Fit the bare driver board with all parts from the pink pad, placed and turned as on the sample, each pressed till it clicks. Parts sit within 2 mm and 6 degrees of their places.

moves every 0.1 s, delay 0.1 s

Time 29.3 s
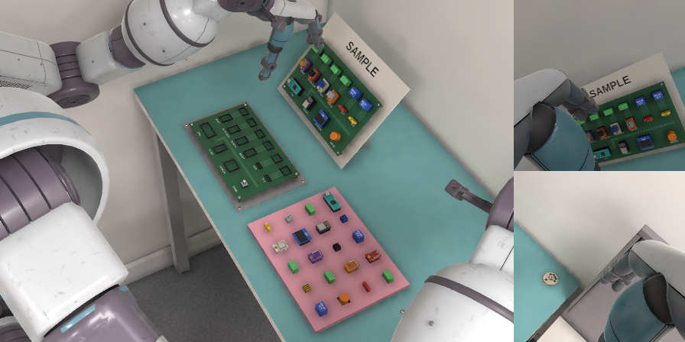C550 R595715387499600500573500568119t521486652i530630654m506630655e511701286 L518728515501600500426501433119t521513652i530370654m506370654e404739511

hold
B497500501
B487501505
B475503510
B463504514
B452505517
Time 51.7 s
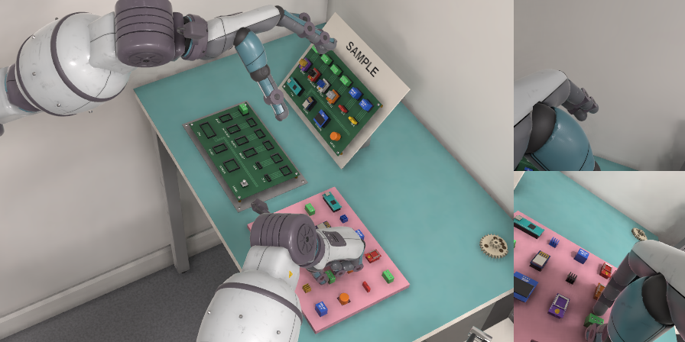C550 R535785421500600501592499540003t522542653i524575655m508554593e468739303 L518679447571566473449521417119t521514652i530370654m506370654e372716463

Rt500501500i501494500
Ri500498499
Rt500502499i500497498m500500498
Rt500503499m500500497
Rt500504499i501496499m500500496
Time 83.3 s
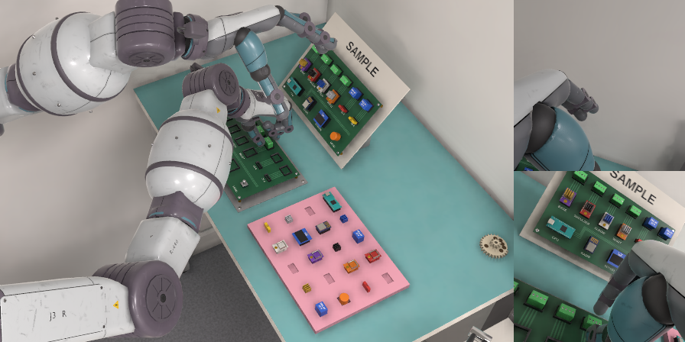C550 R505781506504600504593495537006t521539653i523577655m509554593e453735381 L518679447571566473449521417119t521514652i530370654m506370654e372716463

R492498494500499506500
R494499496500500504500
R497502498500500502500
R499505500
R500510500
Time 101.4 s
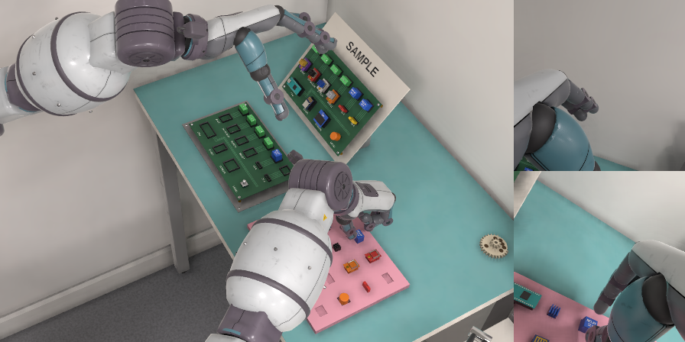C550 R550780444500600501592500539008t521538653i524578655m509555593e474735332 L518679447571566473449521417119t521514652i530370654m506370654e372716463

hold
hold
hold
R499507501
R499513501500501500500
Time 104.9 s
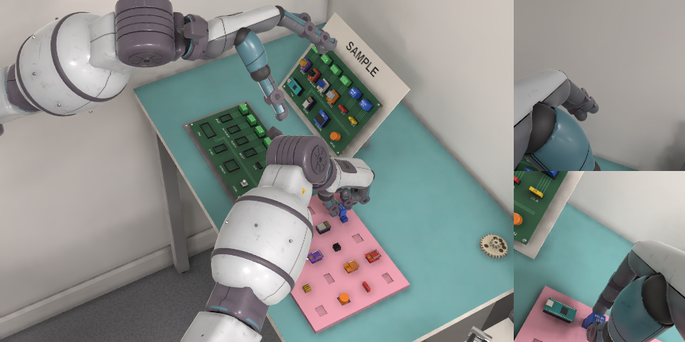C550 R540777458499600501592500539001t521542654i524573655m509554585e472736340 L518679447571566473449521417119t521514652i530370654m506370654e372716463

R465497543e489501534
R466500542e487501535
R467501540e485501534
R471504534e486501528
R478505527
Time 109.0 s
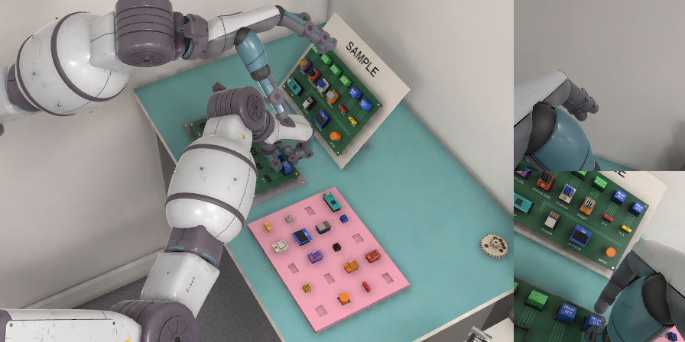C550 R515780487499600503593500537008t521538654i523578654m508555592e460738366 L518679447571566473449521417119t521514652i530370654m506370654e372716463

R490497493
R493500494501499500500
R496503497
R499505500
R500510501500500501500
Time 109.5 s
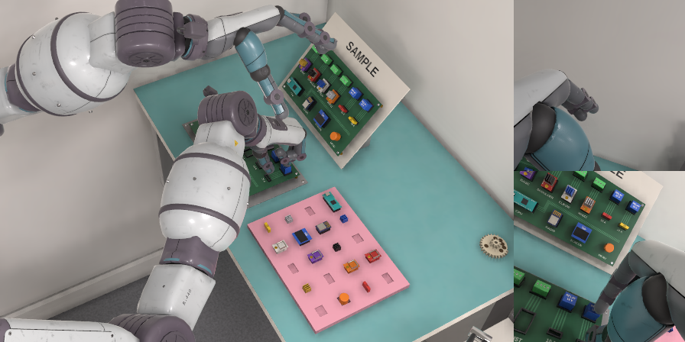C550 R511779485498600504592500538008t521538654i523578654m509555593e459741362 L518679447571566473449521417119t521514652i530370654m506370654e372716463

R500516500i500500501
R499516499
Ri499503502
hold
R499514500i499504501
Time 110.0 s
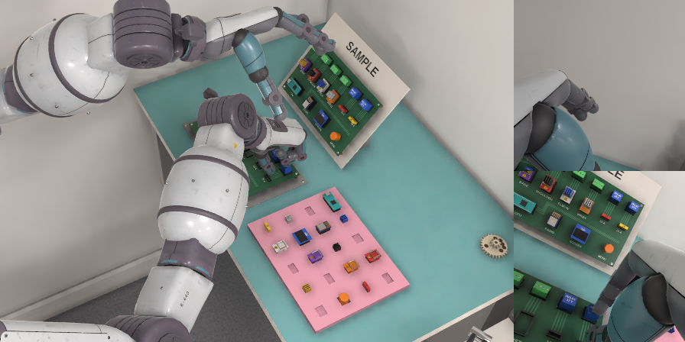C550 R511780485499600506592498538007t521538654i524576655m509555593e458741362 L517679446571566473449521417119t521514652i530370654m506370654e372716463

R499506500e503499500
R499498500i499505501e505496501
R500496501
hold
Ri500499500
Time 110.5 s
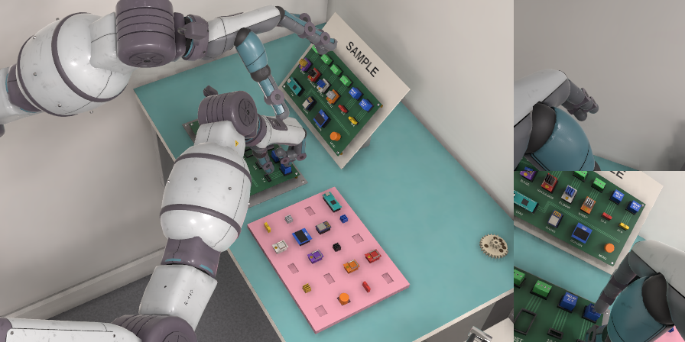C550 R511779485498600505592500538009t521538654i523580656m509555593e460741361 L518679447571566473449521417119t521514652i530370654m506370654e372716463

hold
R500500499i500498499
hold
hold
R501502499
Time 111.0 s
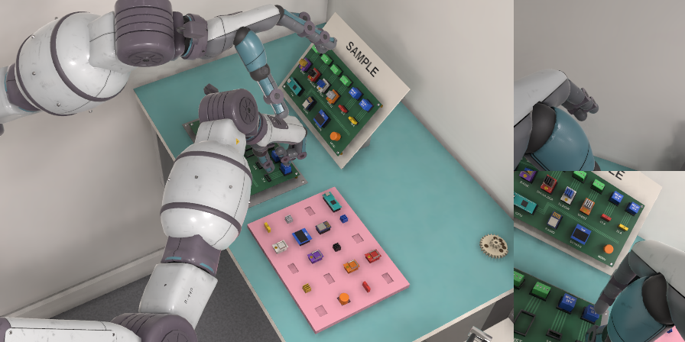C550 R511778485498600504592501538008t521538654i523578655m509555593e460740362 L518679447571566473449521417119t521514652i530370654m506370654e372716463

hold
hold
hold
hold
R502499496t500503499i500498500
R506496490t500504499m500500499
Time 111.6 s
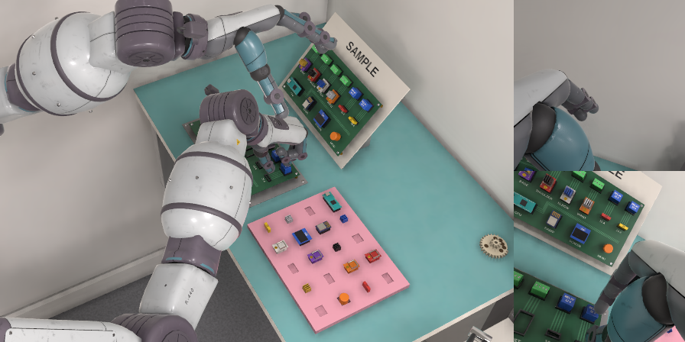C550 R511778484497600504592501538008t521538654i523578655m509555593e460740362 L518679447571566473449521417119t521514652i530370654m506370654e372716463

R511496481t501505499i501497500m500500496
R515498472500501500500t500501500i500499500m500499500
R521500462499501500500t500501500i500498500
R526500456499501500500t500499500i500500501m500500502
R528500453499501500500t500502500i500498500e514498459
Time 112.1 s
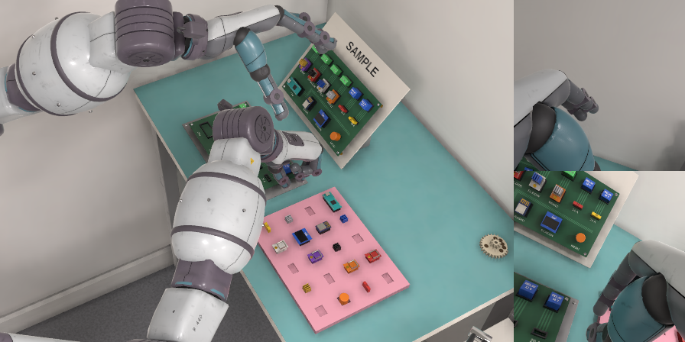C550 R520776470498600504593500537002t521542653i524575655m509554592e463741351 L518679447571566473449521417119t521514652i530370654m506370654e372716463

R528500452499501500500t500499500i500501500e514496458
R528500452499501500500
R528500452499501500500i500501500
R528501452499501500500
R528502453499501500500
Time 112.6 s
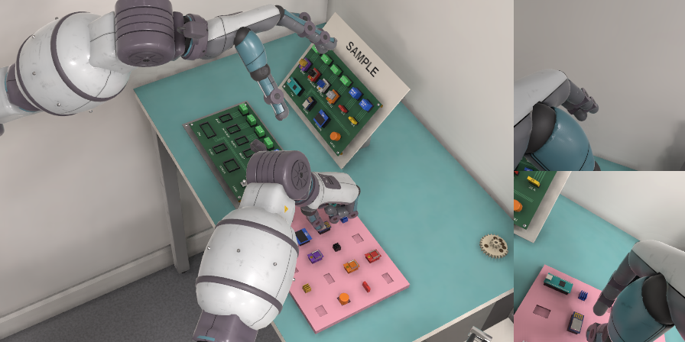C550 R535776443499600503593500536004t521541653i524575655m509554593e470740329 L518679447571566473449521417119t521514652i530370654m506370654e372716463

R528503454499501500500
R526504455499501500500e507489464
R522504462499501500500
R518505470
R511508480
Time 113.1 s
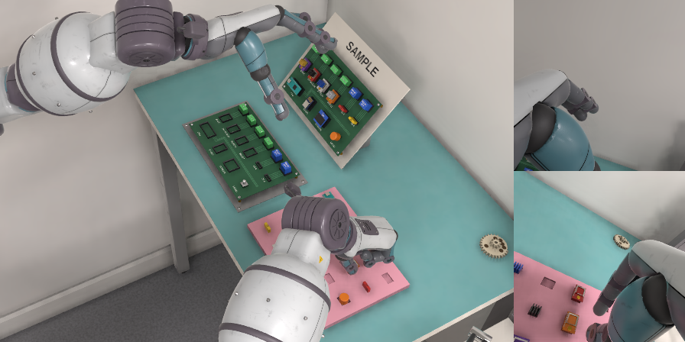C550 R549777420500600501594500534004t521541653i524575655m509554593e473735309 L518679447571566473449521417119t521514652i530370654m506370654e372716463

R507509488500501500500
R503506495
hold
R500500500
L500500500
hold
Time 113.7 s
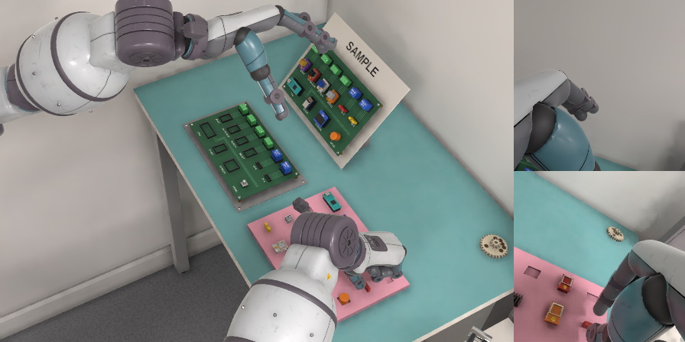C550 R551780415500600501594500533004t521541653i524575655m509554593e473734305 L518679447571566473449521417119t521514652i530370654m506370654e372716463

hold
hold
R500499501
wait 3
R500507499
R500513499499500499500
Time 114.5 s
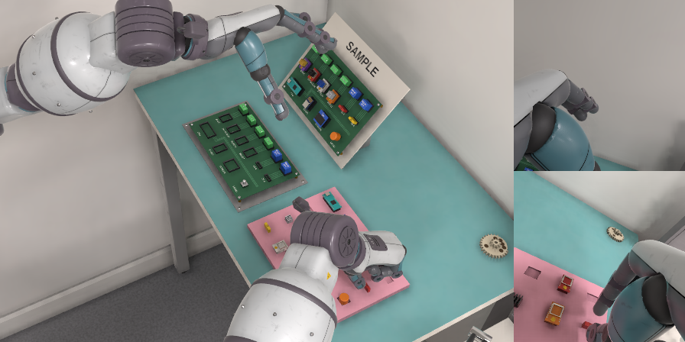C550 R551780416500600501594500533004t521541653i524575655m509554593e473734305 L518679447571566473449521417119t521514652i530370654m506370654e372716463

R500514499
R500510500
R500505500
hold
Rt500501500i500499500
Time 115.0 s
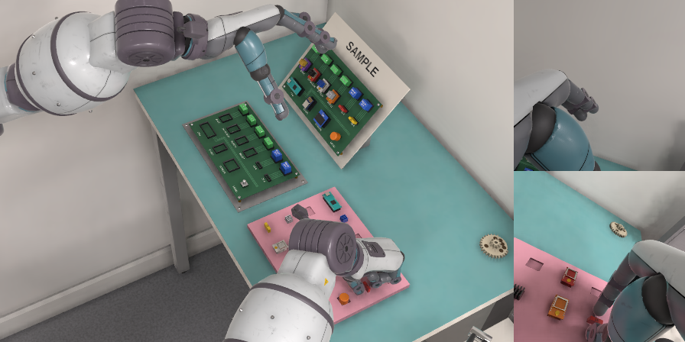C550 R551785415501600500594499533003t521541653i524575655m509554593e471736305 L518679447571566473449521417119t521514652i530370654m506370654e372716463

Rt500504500i500495500
hold
Ri501494500
Rt500503501i501494500
Ri501493500
R499503500500500501500t500504500
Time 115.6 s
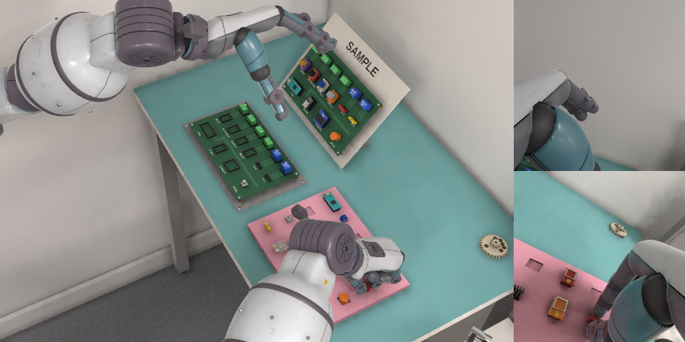C550 R552785415501600501594499533000t522545653i524571656m509554593e471736305 L518679447571566473449521417119t521514652i530370654m506370654e372716463

Rt500502499
Rt500505498i501492497m500500498
R500503500t501506498m500499496
hold
Rm500500496
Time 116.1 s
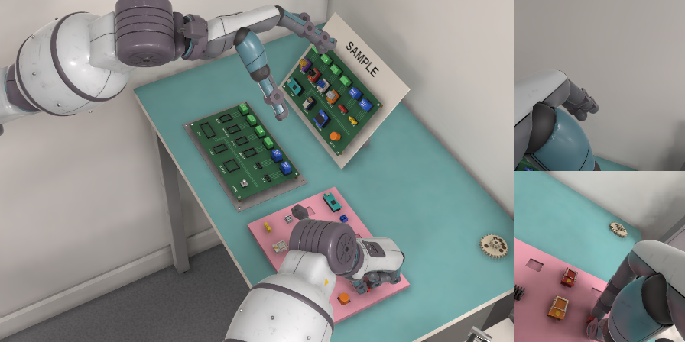C550 R551785415500600501594499533000t521546653i525568655m509554590e471736305 L518679447571566473449521417119t521514652i530370654m506370654e372716463

Rm500500496
hold
Rm500500496
hold
R499502500
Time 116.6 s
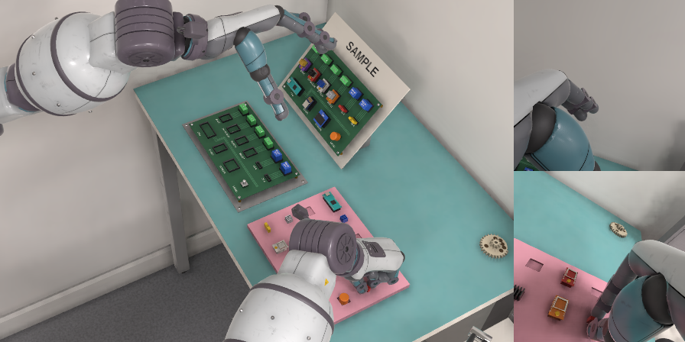C550 R551785415500600501594499533000t521546653i525568655m509554585e471736305 L518679447571566473449521417119t521514652i530370654m506370654e372716463

R499500500m500501498
R500498500
R500496500
R500493500
R500491500
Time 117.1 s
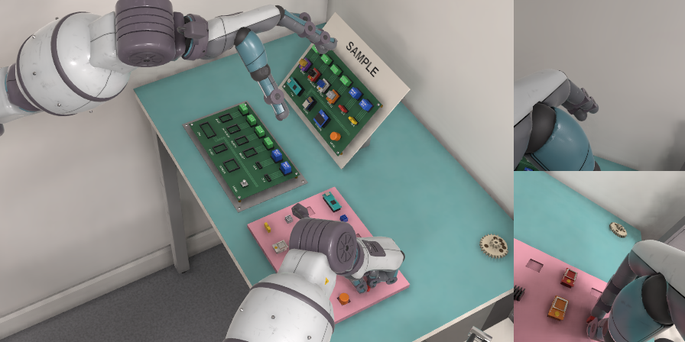C550 R551784415500600501594500533000t521546653i525568655m509555581e472736305 L518679447571566473449521417119t521514652i530370654m506370654e372716463

R497489504
R494489509
R488491518
R483493526
R476495535e498506526
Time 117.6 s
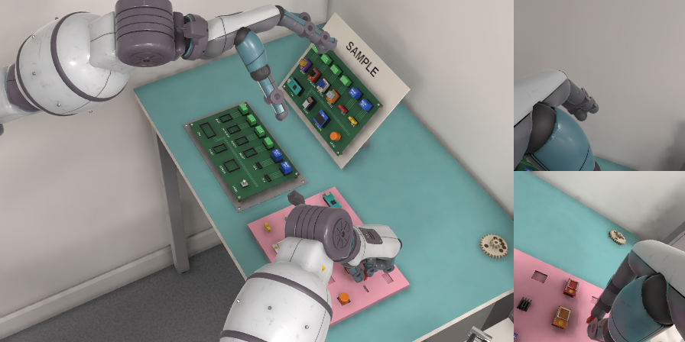C550 R549778420500600501594500533000t521546653i525568655m509555581e472735308 L518679447571566473449521417119t521514652i530370654m506370654e372716463

R472495542e497507532
R469497546e494509537
R469497546e492508539
R470497546e491507539
R470498546e490506540
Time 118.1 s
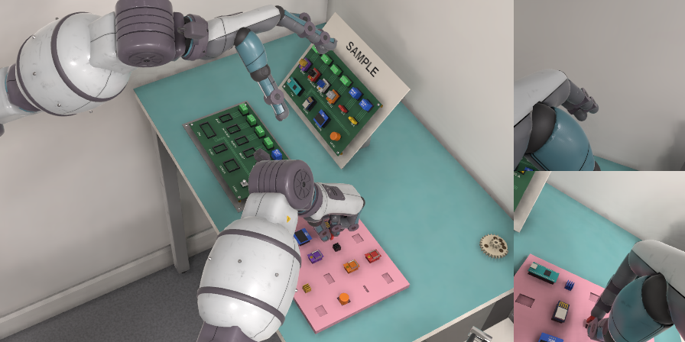C550 R534776442500600500594500533000t521546653i525568655m509555581e470740326 L518679447571566473449521417119t521514652i530370654m506370654e372716463

R469502545e488506539
R469500545e488504540
R469499546e487501540
R469501545e486500540
R470501544
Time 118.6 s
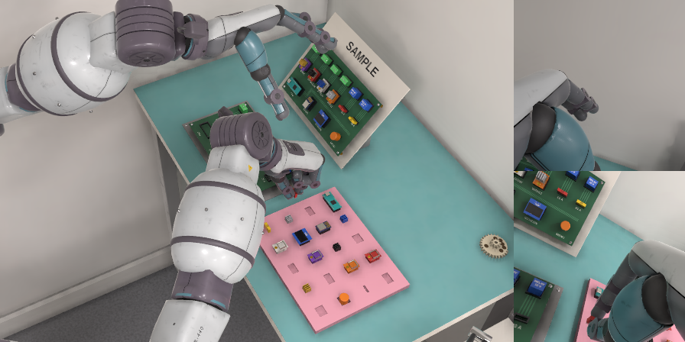C550 R517776467500600500594500533000t521546653i525568655m509555581e464742348 L518679447571566473449521417119t521514652i530370654m506370654e372716463

R471502542
R476503536
R481503528
R487506519
R492507511
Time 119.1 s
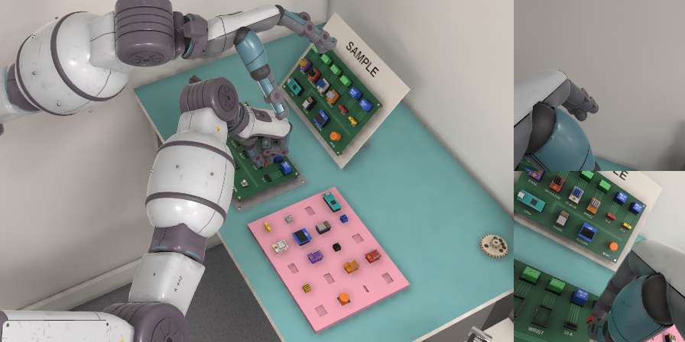C550 R503777488499600500594501533000t521546653i525568655m509555581e456741368 L518679447571566473449521417119t521514652i530370654m506370654e372716463

R497505504
R499502501
hold
hold
R500504500500502501500
